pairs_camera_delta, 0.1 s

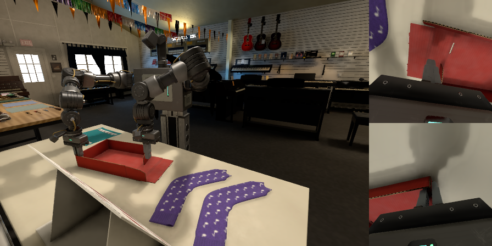R -518 173 851, 1 95 30, -94 -9 33, 9. L -166 148 781, 1 95 31, -94 -10 33, 0. Base. Camera 1254, -2 -95 -30

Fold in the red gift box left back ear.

R: position x=-1 y=+7 z=+3 rotation rx=+0.4 ry=+0.2 rz=-0.2 grip=-9 | L: position x=-11 y=+11 z=-37 rotation rx=-0.1 ry=+0.0 rz=-0.1 | base forward=+0 left=+0 turn_left=+0.0
